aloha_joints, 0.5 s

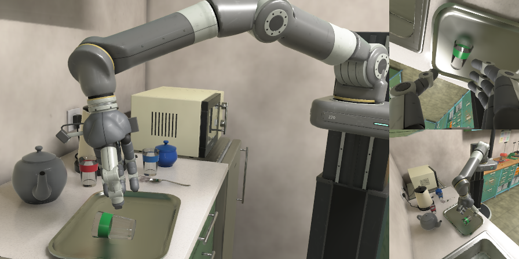R joints 21 69 -23 47 4 93 66, 690 -316 119, -5 22 -97, -72 -68 -11, 74, tips 0 -50 176, 30 47 178, 0 47 178, -30 47 178. Torso joints 929. Camera 1189 237 425, -79 -57 -22, -59 80 5
[0.366, 1.207, -0.408, 0.826, 0.069, 1.617, 1.158, 0.48, 0.000, -0.050, 0.176, 0.030, 0.047, 0.178, 0.000, 0.047, 0.178, -0.030, 0.047, 0.178, 0.929]

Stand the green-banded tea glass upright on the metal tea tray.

[0.411, 1.293, -0.429, 0.697, 0.105, 1.660, 1.301, 0.49, 0.000, -0.050, 0.176, 0.030, 0.048, 0.178, 0.000, 0.048, 0.178, -0.030, 0.048, 0.178, 0.929]
